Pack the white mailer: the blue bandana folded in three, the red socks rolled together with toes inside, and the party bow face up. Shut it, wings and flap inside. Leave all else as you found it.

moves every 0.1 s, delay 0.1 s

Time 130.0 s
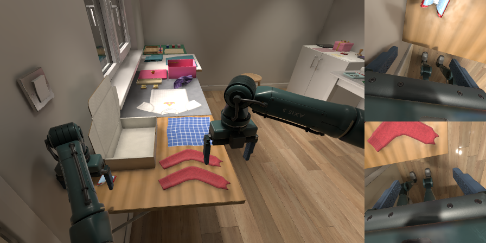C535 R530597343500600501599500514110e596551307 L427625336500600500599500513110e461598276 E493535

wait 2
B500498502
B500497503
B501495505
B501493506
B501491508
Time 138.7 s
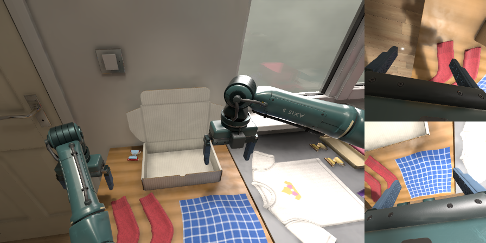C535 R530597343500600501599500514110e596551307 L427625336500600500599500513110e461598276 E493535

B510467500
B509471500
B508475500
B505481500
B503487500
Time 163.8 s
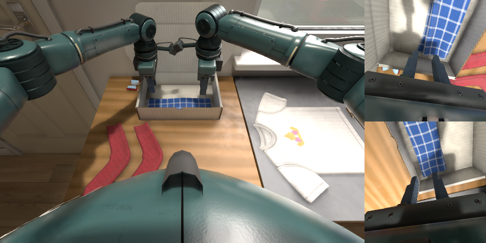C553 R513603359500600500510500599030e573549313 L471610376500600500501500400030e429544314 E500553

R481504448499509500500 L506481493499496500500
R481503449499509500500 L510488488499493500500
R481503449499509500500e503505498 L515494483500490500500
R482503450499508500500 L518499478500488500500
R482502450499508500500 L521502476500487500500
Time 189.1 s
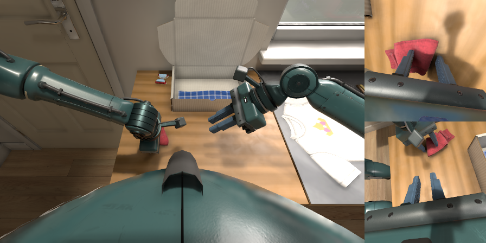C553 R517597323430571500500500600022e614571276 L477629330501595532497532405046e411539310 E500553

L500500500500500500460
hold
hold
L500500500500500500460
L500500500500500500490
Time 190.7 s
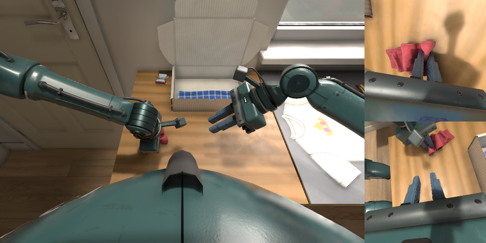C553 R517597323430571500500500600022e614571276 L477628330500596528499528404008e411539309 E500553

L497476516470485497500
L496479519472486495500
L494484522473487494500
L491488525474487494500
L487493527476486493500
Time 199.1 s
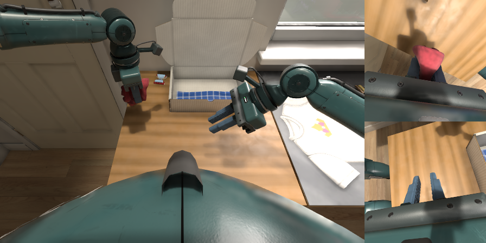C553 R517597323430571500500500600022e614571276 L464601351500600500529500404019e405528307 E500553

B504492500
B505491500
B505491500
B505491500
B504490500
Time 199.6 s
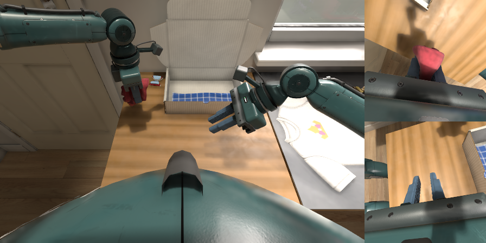C553 R517597323430571500500500600022e614571276 L463601351500600500529500404019e405528306 E500553

B504490499
B505491499
B505492500
B504492500
B504493500
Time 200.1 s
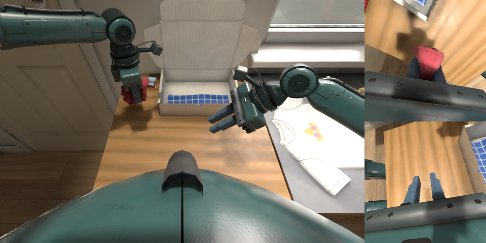C553 R517597323430571500500500600022e614571276 L464601351500600500529500404019e405528306 E500553

B504493500
B503494500
B502495500
B501497500
B501498500
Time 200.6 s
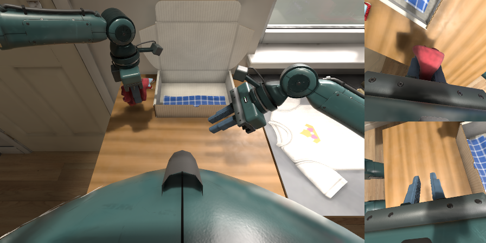C553 R517597323430571500500500600022e614571276 L463601351500600500529500404019e405528307 E500553

hold
hold
B501499500
B502497500
B502495500
B503494500
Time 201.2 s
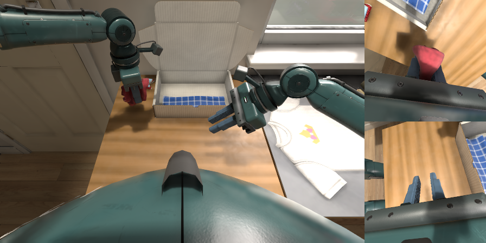C553 R517597323430571500500500600022e614571276 L464601351500600500529500404019e406528307 E500553

B503494500
B504493500
B504492500
B504492500
B504491500
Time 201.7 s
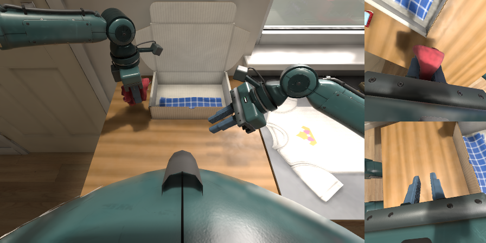C553 R517597323430571500500500600022e614571276 L463601351500600500529500404019e406528307 E500553

B505491500
B505491500
B505491500
B505491500
B505491500
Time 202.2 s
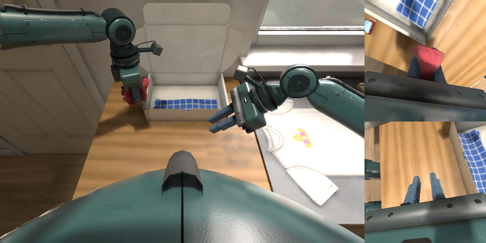C553 R517597323430571500500500600022e614571276 L464601351500600500529500404019e406528307 E500553

B504492499
B504492499
B503493500
B503495500
B502496500
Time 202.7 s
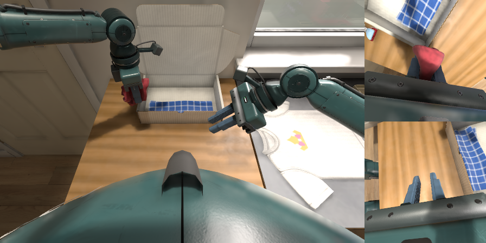C553 R517597323430571500500500600022e614571276 L463601351500600500529500404019e405528307 E500553

hold
B501498500
hold
B501498500
hold
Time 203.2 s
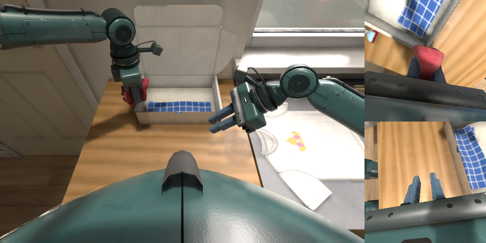C553 R517597323430571500500500600022e614571276 L463601351500600500529500404019e405528307 E500553

hold
hold
hold
L507500511503484498500
L515499522506468496500
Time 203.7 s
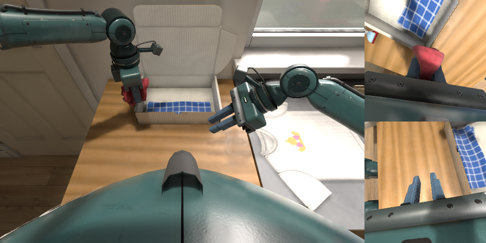C553 R517597323430571500500500600022e614571276 L464601352500600500531500405019e406528307 E500553

L518499527507461495500
L517499528507461495500e516500507
L517498527507461495500e520496508
L517498527507461495500
L515501526507463495500
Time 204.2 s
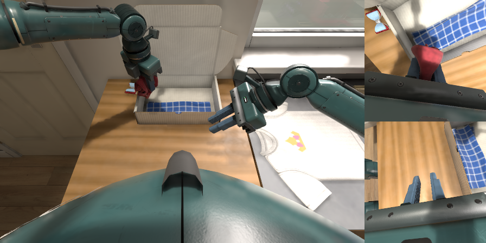C553 R517597323430571500500500600022e614571276 L473600366504599515586505449018e416528311 E500553

L513505524506467495500
L511510523505472496500
L509517521504479497500
L505526517502488499500
L501532514501495500500e517518503
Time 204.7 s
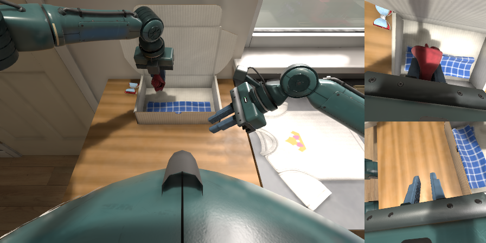C553 R517597323430571500500500600022e614571276 L479606378500597525600500498018e427534314 E500553

L500536513e517521502
L500536512e516523500
L500533510
L499527507
L500521504
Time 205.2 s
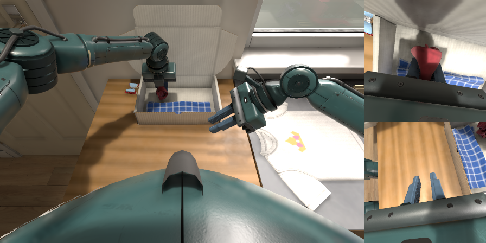C553 R517597323430571500500500600022e614571276 L479624384500597525600500500018e436546315 E500553

L500516502
L500509501
hold
hold
hold
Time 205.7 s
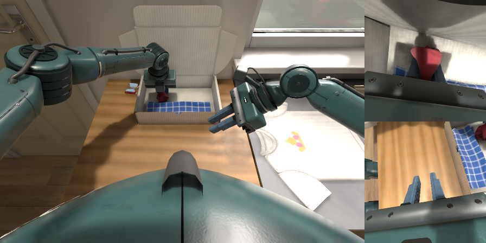C553 R517597323430571500500500600022e614571276 L479629385500597526600500500018e437549315 E500553

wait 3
L500501500500500500540
L500501500500500500540
L500500500500499500540
L499499499500499500540
L500499499500500500539
L500496499
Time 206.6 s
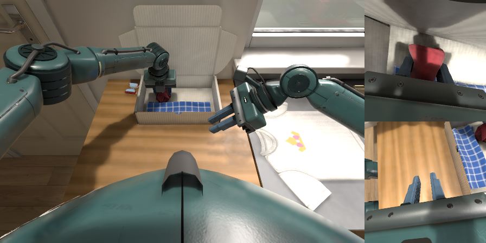C553 R517597323430571500500500600022e614571276 L479629385500597526600500501049e437549315 E500553

L500483494
L500470489
L500463486e479470500
L500463485e481471499
L499464485e483474497
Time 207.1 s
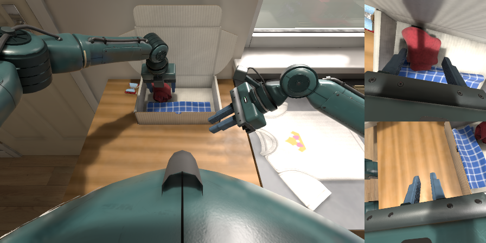C553 R517597323430571500500500600022e614571276 L479616380500596527600500500075e428538315 E500553

L497467486500501500500e481476495
L489472489503503499500
L478480492505505499500
L465489497509508499500
L455498501511511499500
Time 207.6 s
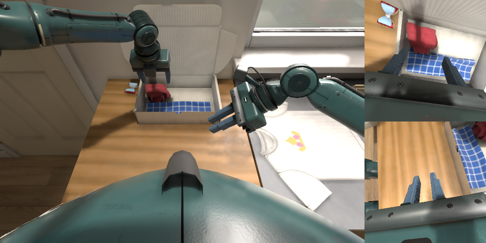C553 R517597323430571500500500600022e614571276 L472601374502595532600499495075e412528310 E500553

L450502502512512498500e449501474
L451503502513511498500e454501472
L459507505511510498500
L469511510508508499500
L481518517505504499500
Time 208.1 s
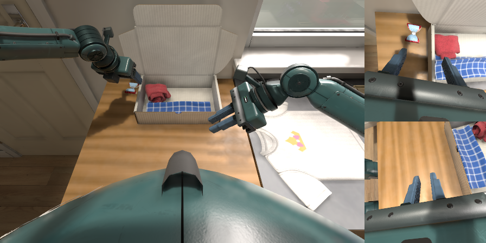C553 R517597323430571500500500600022e614571276 L449603376514586550597499475075e391530298 E500553

L492522521
L498525523501500500500
L499526524
L499526523
L500525521
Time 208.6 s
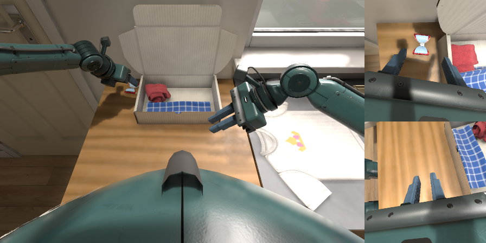C553 R517597323430571500500500600022e614571276 L445616388515584552596500472075e398540303 E500553

L500516514e514509507
hold
hold
hold
L501506504508508497483
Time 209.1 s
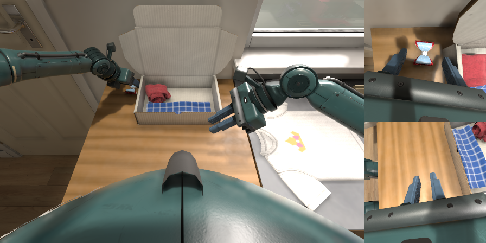C553 R517597323430571500500500600022e614571276 L445622392515584552596500473075e402543305 E500553

L503512507514514495500
L501516505511511496500
L500514503506505498500
L500513502
L500512502
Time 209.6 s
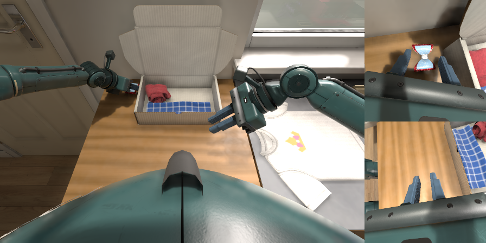C553 R517597323430571500500500600022e614571276 L446628395528574561591500459058e401550303 E500553

L500508502
L500503501
hold
hold
L500503500499500500497
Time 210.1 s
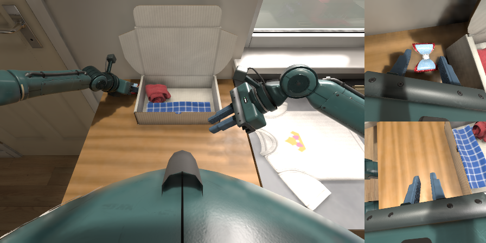C553 R517597323430571500500500600022e614571276 L445630395528574561591500459058e401551303 E500553

hold
L501503500500500500497
hold
L502503499499500500497
hold
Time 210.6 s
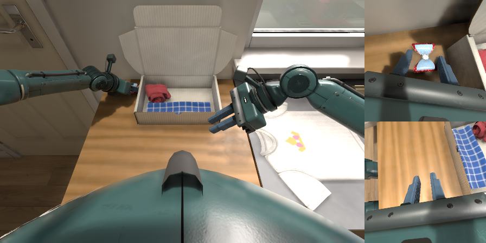C553 R517597323430571500500500600022e614571276 L445630395527574562591500459050e402551303 E500553

L501503499499500500497
hold
L501503499500501500497
hold
L501503499499500500497
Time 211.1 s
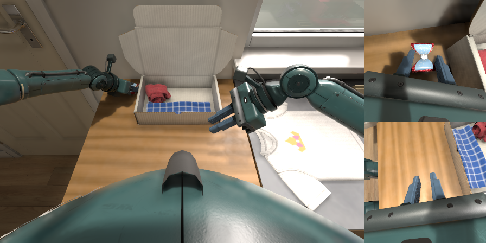C553 R517597323430571500500500600022e614571276 L445630395527574562591501459044e401551303 E500553

hold
L501503499499500500497
hold
L501503499500500500497
hold
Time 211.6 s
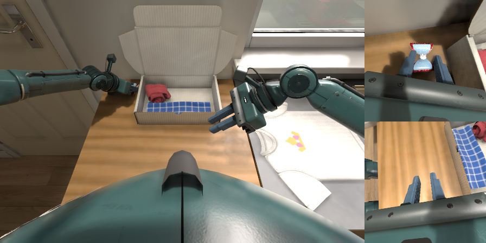C553 R517597323430571500500500600022e614571276 L445630396527574561591500459036e402551303 E500553

L501503499499500500497
hold
L501503499499500500497
hold
hold
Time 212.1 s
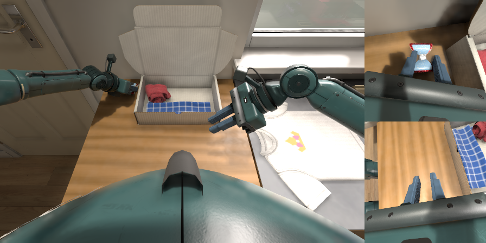C553 R517597323430571500500500600022e614571276 L445630396528574561591500459033e402551303 E500553

hold
hold
L501503498499500500497
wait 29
L500495496
L500486493
L500478492500500500497e488482496
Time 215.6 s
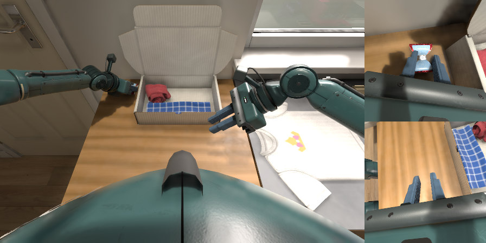C553 R517597323430571500500500600022e614571276 L446628394527574561591500459030e400549302 E500553

L500476489
L501475483500500500497
L501472478
L500471476500500500497
L500470475
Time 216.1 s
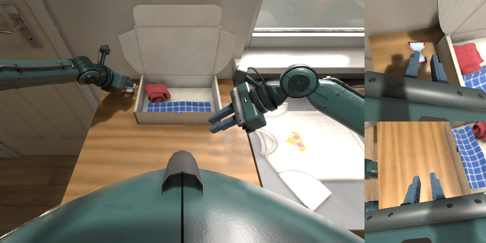C553 R517597323430571500500500600022e614571276 L446614386527574561591500459021e390540296 E500553

L501471475500500500497
L501473476
L500484485499501500497
L500495495
L500500500500500500497
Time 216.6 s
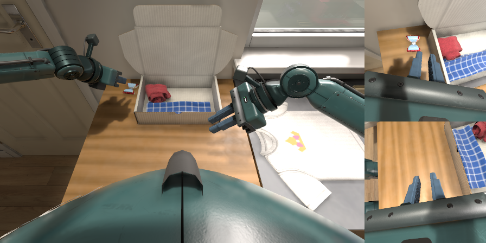C553 R517597323430571500500500600022e614571276 L446602375527574561591500459015e383536289 E500553

hold
L500500500500500500497
hold
L500500500500500500497
hold
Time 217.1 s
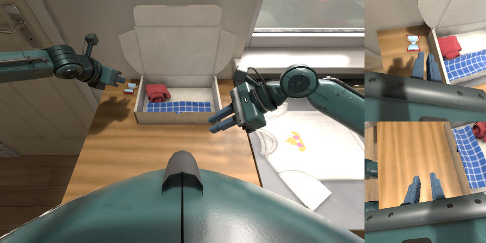C553 R517597323430571500500500600022e614571276 L446602375527574561591500459003e383536289 E500553

L500502501500500500540e501498503
L499510508497497501540e509499510
L498519516494493502540e517502518
L498523518492491502540
L498523518492491502538
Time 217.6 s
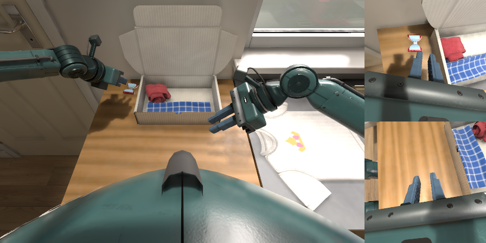C553 R517597323430571500500500600022e614571276 L445608379522578558594500465022e389536295 E500553

L498523518493492502500
L498523518493492502500
L498521518494492502500
L498520517495494502500
L499519517
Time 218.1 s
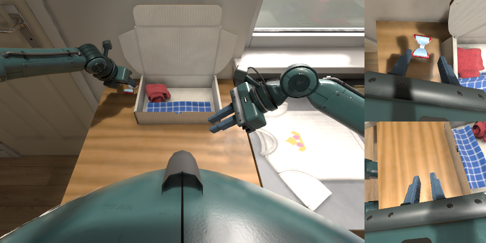C553 R517597323430571500500500600022e614571276 L444619389511586550598499479056e401542304 E500553

L499516516499499501500
L499514511
L500514507
L500513504
L500512503
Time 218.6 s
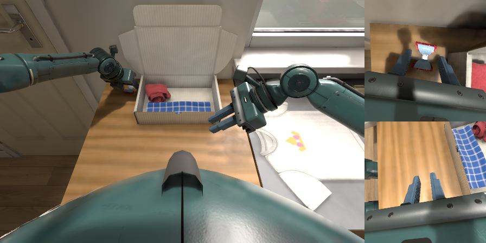C553 R517597323430571500500500600022e614571276 L444628395509587549598500481056e408549307 E500553

L500507502
L500503500
hold
hold
L499500500500500500475
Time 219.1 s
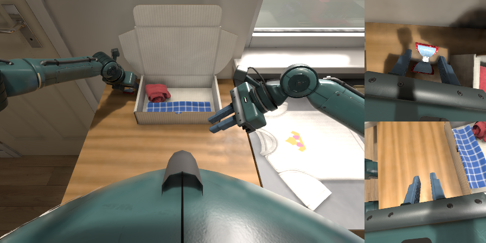C553 R517597323430571500500500600022e614571276 L444630396509587549598500481056e409550307 E500553

L499499500
hold
L500499498
L499500494498500500500e498494500
L499500490495500501500
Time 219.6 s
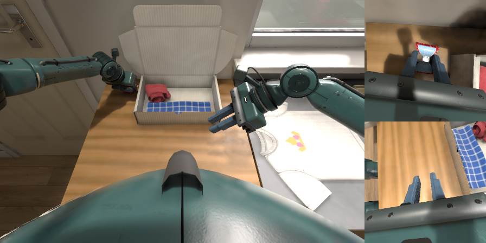C553 R517597323430571500500500600022e614571276 L444630395509587549598500481031e408549307 E500553

L499500486493500501500
L498501484491500502500
L497501482489500502500
L498502481487500502500
L498502481486500502500
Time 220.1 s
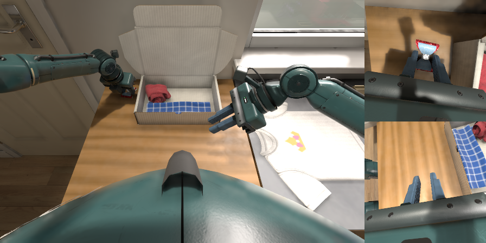C553 R517597323430571500500500600022e614571276 L443630387507594535598500481031e408547307 E500553

L499502482487500503500
L498501485489500503500
L498500489491500502500
L499500494494500501500
hold
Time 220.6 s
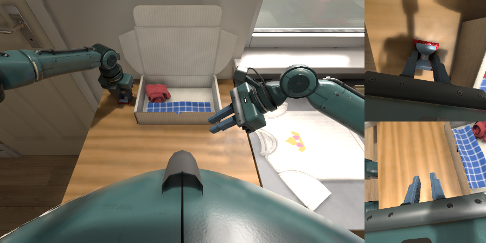C553 R517597323430571500500500600022e614571276 L442631379503599515598500481031e410547308 E500553

hold
hold
L500500500500500500497
hold
hold
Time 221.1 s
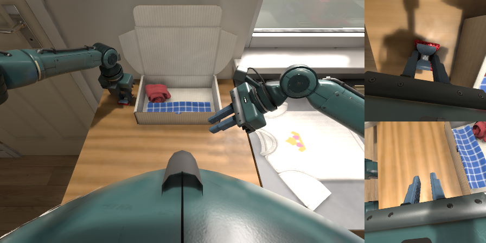C553 R517597323430571500500500600022e614571276 L442631379502599513598500481028e411547309 E500553

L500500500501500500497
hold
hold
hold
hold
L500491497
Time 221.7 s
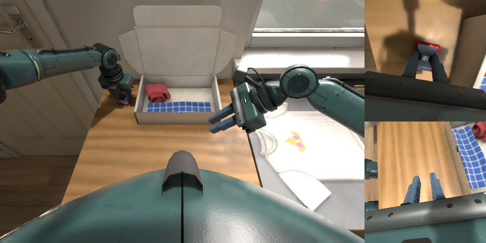C553 R517597323430571500500500600022e614571276 L442631379502599514598500481027e410547308 E500553

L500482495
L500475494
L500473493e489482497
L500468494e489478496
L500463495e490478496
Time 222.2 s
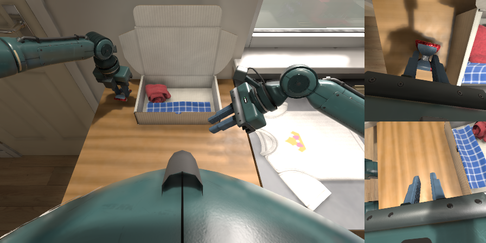C553 R517597323430571500500500600022e614571276 L442618376502599514598501481027e404538306 E500553

L500460495e491478495
L501463495499500499500
L500477497
hold
hold
